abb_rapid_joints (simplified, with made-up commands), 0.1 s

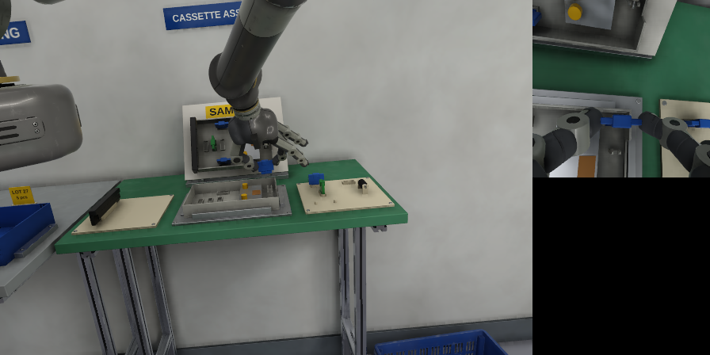R joints 46 79 65 120 65 -44 -38, 625 167 83, 47 34 -82, 77 -62 18, 33, tips 0 -30 175, 30 108 170, 0 26 177, -30 95 176. Torso joints 853. Base. Camera 48 -560 338, 59 75 -31, 76 -64 -8
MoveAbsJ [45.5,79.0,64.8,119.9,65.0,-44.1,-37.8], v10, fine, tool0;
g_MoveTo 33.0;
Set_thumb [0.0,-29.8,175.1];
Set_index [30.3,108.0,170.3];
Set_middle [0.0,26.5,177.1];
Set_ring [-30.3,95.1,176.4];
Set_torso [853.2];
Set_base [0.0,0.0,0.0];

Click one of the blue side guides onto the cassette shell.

MoveAbsJ [43.9,80.8,66.1,125.8,61.8,-51.9,-28.2], v400, fine, tool0;
g_MoveTo 18.2;
Set_thumb [0.0,1.7,161.5];
Set_index [30.3,108.1,170.5];
Set_middle [0.0,-19.7,153.5];
Set_ring [-30.3,95.0,176.4];
Set_torso [849.9];
